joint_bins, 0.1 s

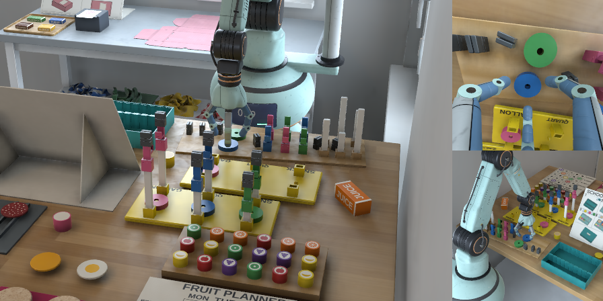R joints 2 21 127 0 26 -72, 370 -12 45, 0 0 -100, 33 94 0, 66, tips 0 -41 146, 36 21 146, -35 20 146. Torso joints 291. Base. Camera 1990 338 862, -87 -19 -46, -22 98 1

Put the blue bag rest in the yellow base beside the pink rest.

128 131 128 128 125 128 119 128 128 128 128 128 128 128 128 128 128 128 128 128
